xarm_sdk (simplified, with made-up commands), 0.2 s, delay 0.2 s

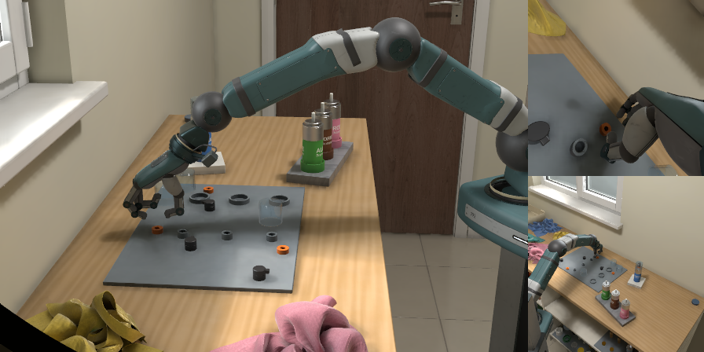R 742 -255 833, 0 0 -100, 93 -37 0, 19, tips 16 23 106, 17 71 108, 6 44 74. Base. Camera 1145 991 1411, -42 -83 -35, -89 46 -1
arm.set_servo_cartesian([742.4, -254.8, 832.7, 179.7, 0.0, 68.3])
arm.set_gripper_position(166)
arm.move_thumb(16.4, 23.4, 105.9)
arm.move_index(17.0, 70.6, 107.7)
arm.move_middle(5.9, 43.7, 74.2)
base.move(0.0, 0.0, 0.0)

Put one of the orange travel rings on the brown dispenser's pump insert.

arm.set_servo_cartesian([742.9, -253.4, 802.7, 179.8, -0.1, 68.4])
arm.set_gripper_position(165)
arm.move_thumb(16.3, 23.4, 106.1)
arm.move_index(16.6, 70.8, 107.6)
arm.move_middle(5.9, 43.0, 73.8)
base.move(-0.2, 0.0, 0.0)
